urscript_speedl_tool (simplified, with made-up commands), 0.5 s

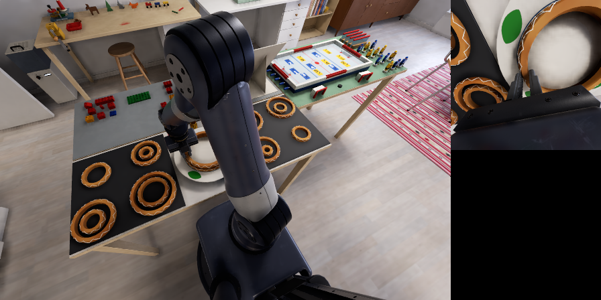R -161 620 381, 1 100 0, 91 -1 41, 16. Base. Camera 694, 0 84 54, 100 0 0

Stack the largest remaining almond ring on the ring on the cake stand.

speedl(in_tool([0.001, 0.000, 0.004, 0.00, 0.00, 0.00]), a=5)
rq_move(183)
set_base([0.000, 0.000, 0.000])
